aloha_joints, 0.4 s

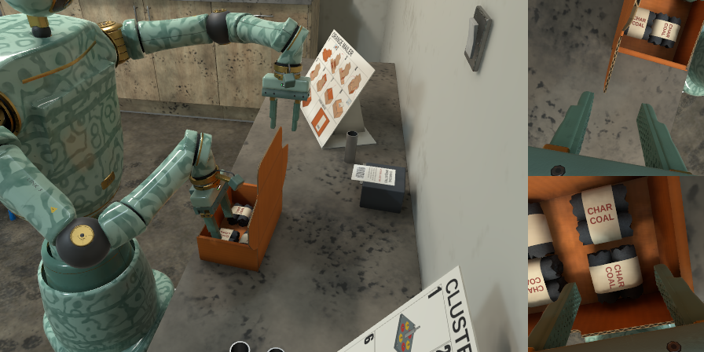R joints 65 20 -67 102 91 -124 112, 499 -61 71, 21 1 -98, 1 -100 -1, 72. L joints 105 28 -87 70 136 -111 -9, 599 156 238, -2 -17 -99, -100 -3 2, 43. Torso joints 272. Base. Camera 813 -772 758, -23 78 -58, 96 27 -2
[1.840, 0.490, -1.515, 1.227, 2.378, -1.935, -0.162, 0.39, 1.139, 0.343, -1.162, 1.773, 1.582, -2.172, 1.948, 0.66, 0.272, 0.000, 0.000, 0.000]

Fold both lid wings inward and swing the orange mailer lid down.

[1.837, 0.490, -1.515, 1.227, 2.376, -1.933, -0.163, 0.39, 1.311, 0.485, -1.097, 1.892, 1.920, -2.322, 1.997, 0.54, 0.273, 0.000, 0.000, 0.000]
